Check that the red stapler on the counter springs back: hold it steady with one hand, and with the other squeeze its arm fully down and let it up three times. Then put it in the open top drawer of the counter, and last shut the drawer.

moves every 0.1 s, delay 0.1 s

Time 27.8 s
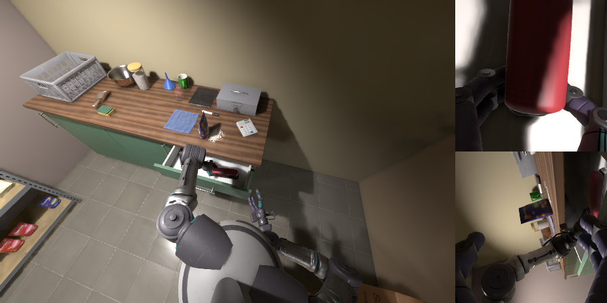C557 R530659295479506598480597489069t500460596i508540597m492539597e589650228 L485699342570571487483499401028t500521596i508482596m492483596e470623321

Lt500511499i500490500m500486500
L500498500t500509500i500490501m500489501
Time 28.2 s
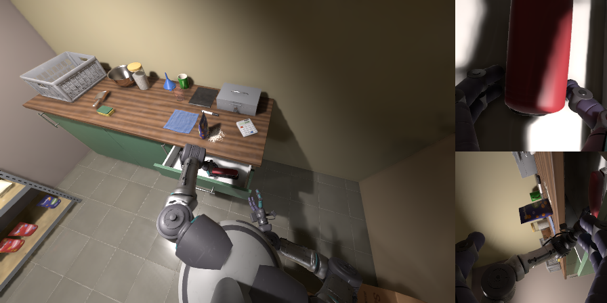C557 R530659295479506598480597489069t500460596i508540597m492539597e589650228 L485699342570571487483498401046t500530596i508474597m492472596e470622321

L492479501e494480503
L492476501e493476502
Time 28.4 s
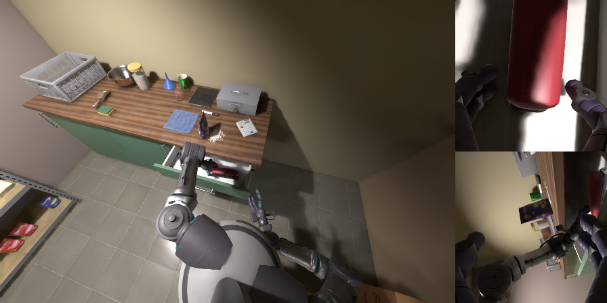C557 R530659295479506598480597489069t500460596i508540597m492539597e589650228 L484696342570571487483498401050t500531596i508471597m492470597e470619322

L493472501
L494468500
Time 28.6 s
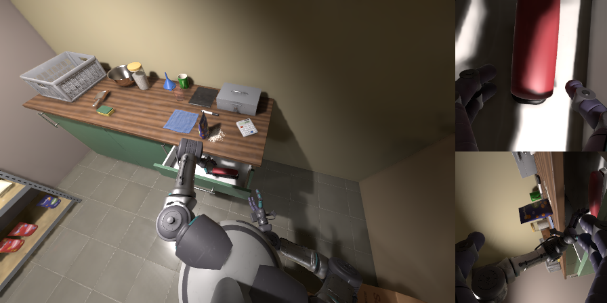C557 R530659295479506598480597489069t500460596i508540597m492539597e589650228 L482690343570571487483499401050t500531596i508470597m492470597e468613322

L492461498501500501500
L488456494503501502500
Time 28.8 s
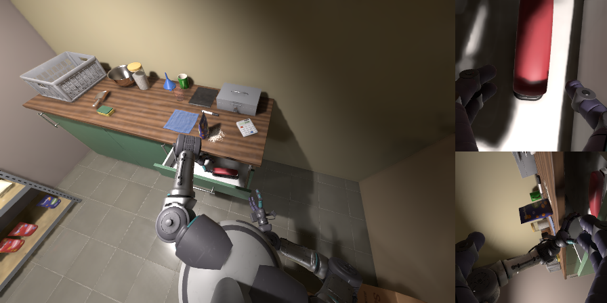C557 R530659295479506598480597489069t500460596i508540597m492539597e589650228 L481683343570571487483498401050t500531596i508470597m492470597e468607322

L475468484507501505500
L462485476511502508500
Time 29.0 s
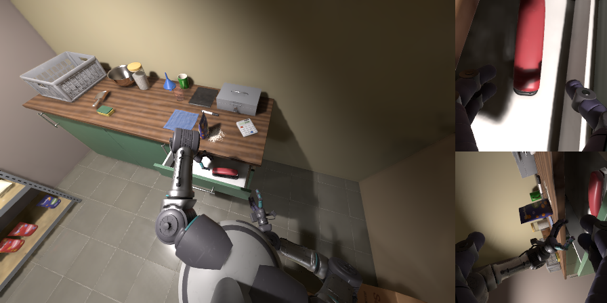C557 R530659295479506598480597489069t500460596i508540597m492539597e589650228 L478674342568572488483500402050t500531596i508470597m492470597e468598321

L456496472513503510500
L455501470514503510500e476485491
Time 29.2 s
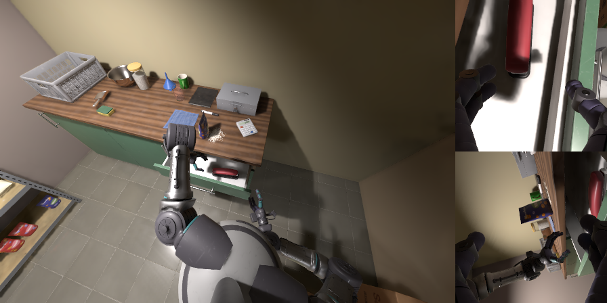C557 R530659295479506598480597489069t500460596i508540597m492539597e589650228 L470670337564577494481508402050t500531596i508470597m492470597e466591319

L454502470514503510500e471489490
L454503470514503510500
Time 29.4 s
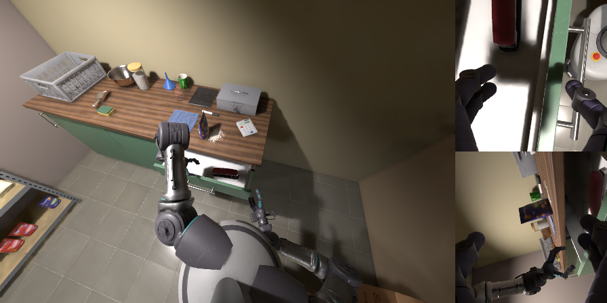C557 R530659295479506597480597489069t500460596i508540597m492539597e589650228 L460670330558582501479517404050t500531596i508470597m492470597e460587317

L455503470514503510500
L456504471514503510500
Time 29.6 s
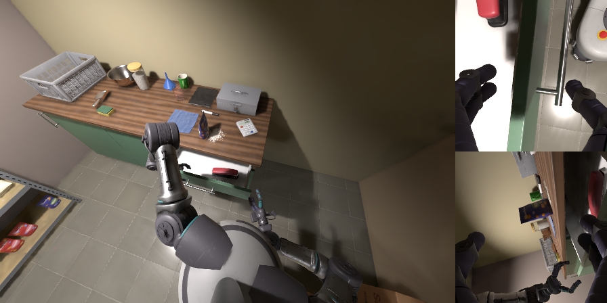C557 R530658295479506598480597489069t500460596i508540597m492539597e589650228 L449671324552585509475525406050t500531596i508470597m492470597e454586314

L459509475515503511500
L465515480515503511500
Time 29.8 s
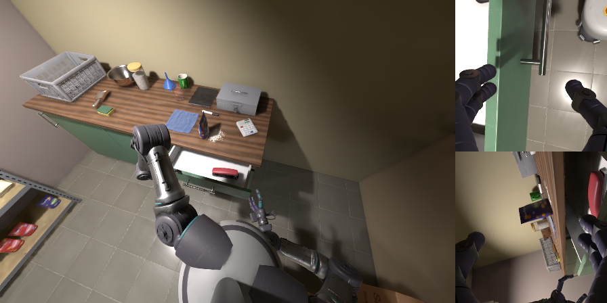C557 R530658295479506598480597489069t500460596i508540597m492539597e589650228 L439672317545587518471533410050t500531596i508470597m492470597e447586312

L476525490515504511500
L486534499515504511500
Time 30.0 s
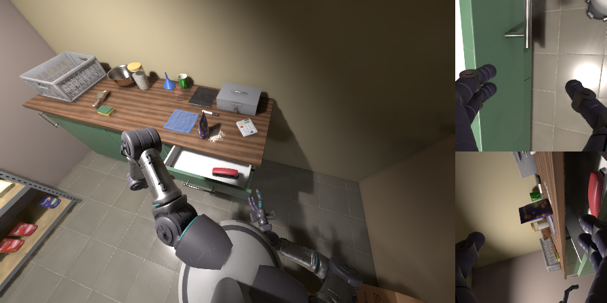C557 R530658295479506598480597489069t500460596i508540597m492539597e589650229 L431675313538588527467541415050t500531596i508470597m492470597e440588310

L496542507515503511500
L502547513515503511500
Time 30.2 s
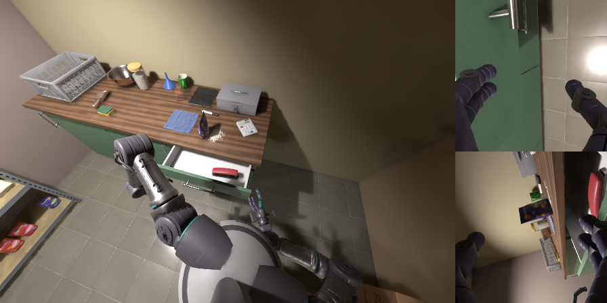C557 R530658295479506598480597489069t500460596i508540597m492539597e589650228 L428682313532587536461547421050t500531596i508470597m492470597e433594307

L505547515515503511500
L505544514514503510500
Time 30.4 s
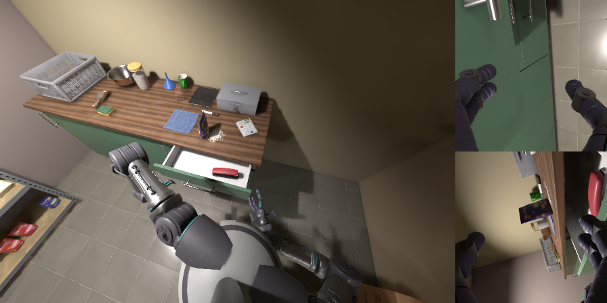C557 R530658295479506598480597489069t500460596i508540597m492539597e589650229 L428690315527586543457551426050t500531596i508470597m492470597e427602304

L503534510510502507500
L502522506507501505500
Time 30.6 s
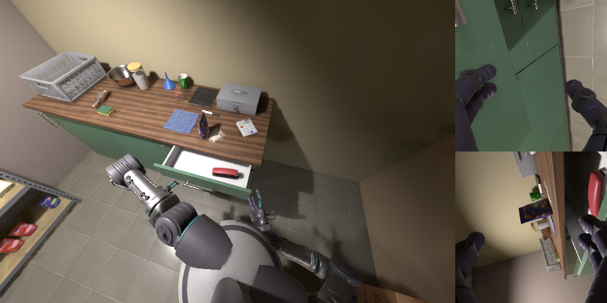C557 R530658295479506598480597489069t500460596i508540597m492539597e589650228 L429703319521581554450556434050t500531596i508470597m492470597e421612298

L502511503
L501503501501501501500
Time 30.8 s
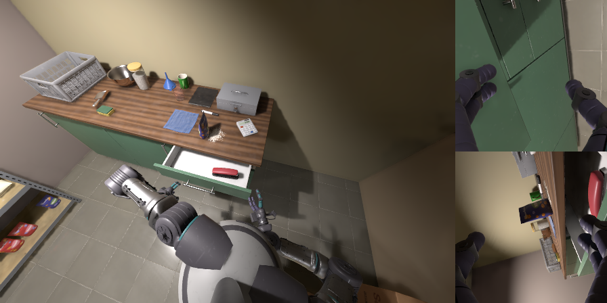C557 R530658295479506598480597489069t500460596i508540597m492539597e589650229 L430707320518580558448558437050t500531596i508470597m492470597e418619294

hold
hold
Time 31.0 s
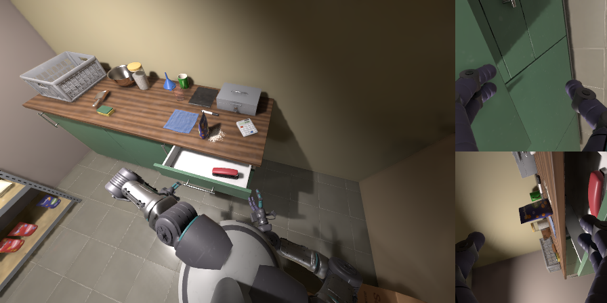C557 R530658295479506598480597489069t500460596i508540597m492539597e589650229 L430709321518579559446558439050t500531596i508470597m492470597e418620293

hold
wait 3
Le496500496
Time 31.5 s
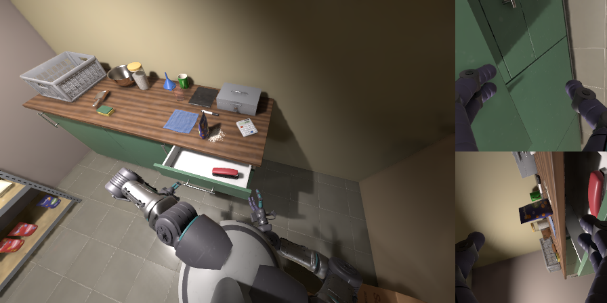C557 R530658295479506598480597489069t500460596i508540597m492539597e589650228 L430709321518579559446558439050t500531596i508470597m492470597e418620293

hold
L499497501502500500500
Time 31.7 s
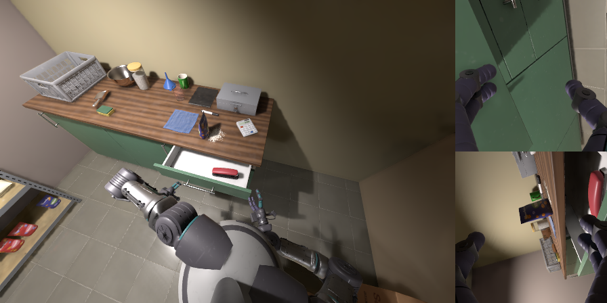C557 R530658295479506598480597489069t500460596i508540597m492539597e589650228 L430709321518579559446558439050t500531596i508470597m492470597e418620292

L500493503505500498500
L501488503510500497500
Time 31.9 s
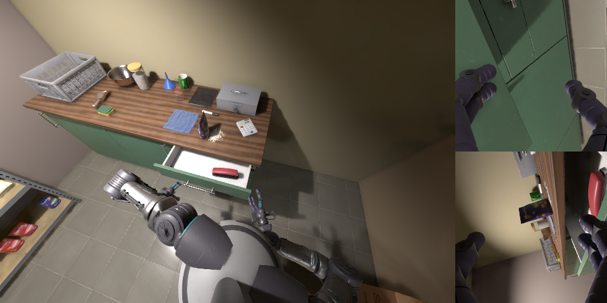C557 R530659295479506598480597489069t500460596i508540597m492539597e589650229 L430709321518578560446559440050t500531596i508470597m492470597e417620292

L502483504514500496500
L502481505515500495500
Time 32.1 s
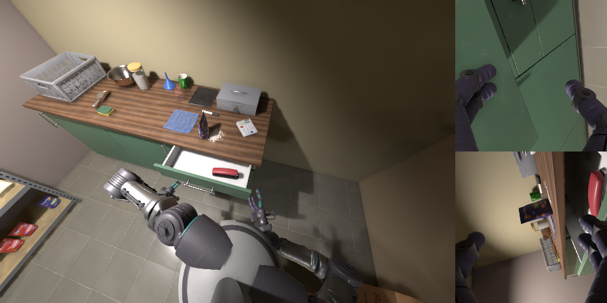C557 R530659295479506598480597489069t500460596i508540597m492539597e589650228 L430706322519573565448564444050t500531596i508470597m492470597e418619292

L502480506515500495500
L502484508512500497500
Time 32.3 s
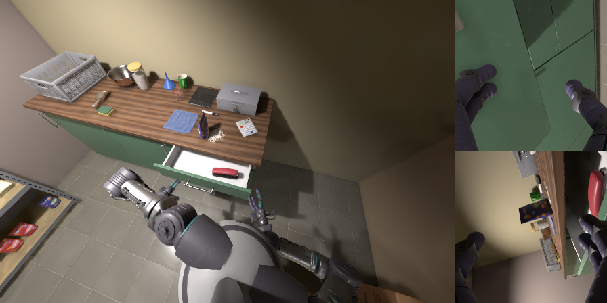C557 R530659295479506598480597489069t500460596i508540597m492539597e589650229 L430703323521567571449570450050t500531596i508470597m492470597e418619293

L503490510508500498500
L505495515505500499500
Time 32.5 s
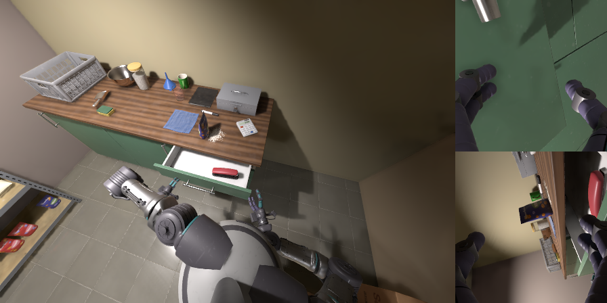C557 R530659295479506598480597489069t500460596i508540597m492539597e589650228 L431698325524557579452577459050t500531596i508470597m492470597e418618293

L506498519
L507499527
